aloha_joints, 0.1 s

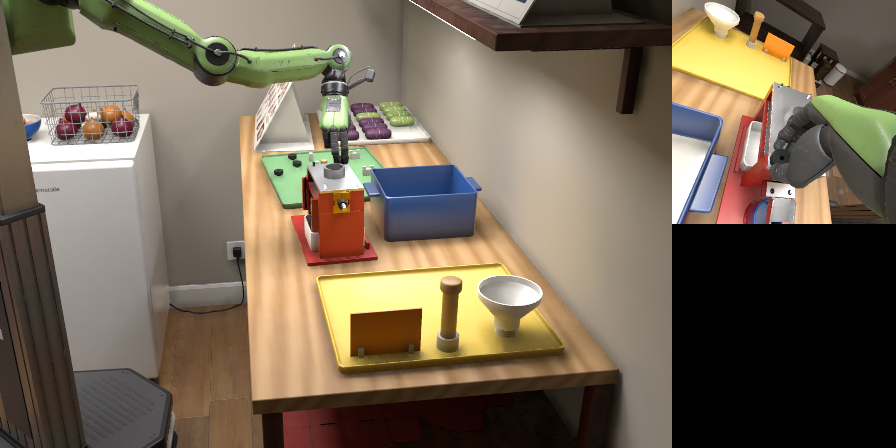R joints 39 42 44 -104 117, 431 -618 195, 9 -3 -100, -85 -52 -7, 18, tips 16 29 124, 24 62 125, 6 64 124, -11 43 56. Torso joints 913. Base. Camera -868 -1678 763, 70 58 -40, 64 -77 -1
[0.680, 0.728, 0.763, -1.807, 2.047, 0.19, 0.016, 0.029, 0.124, 0.024, 0.062, 0.125, 0.006, 0.064, 0.124, -0.011, 0.043, 0.056, 0.913, 0.000, 0.000, 0.000]

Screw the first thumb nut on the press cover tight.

[0.683, 0.727, 0.761, -1.804, 2.045, 0.23, 0.016, 0.027, 0.124, 0.023, 0.065, 0.125, 0.006, 0.066, 0.124, -0.011, 0.043, 0.056, 0.913, 0.000, 0.000, 0.000]
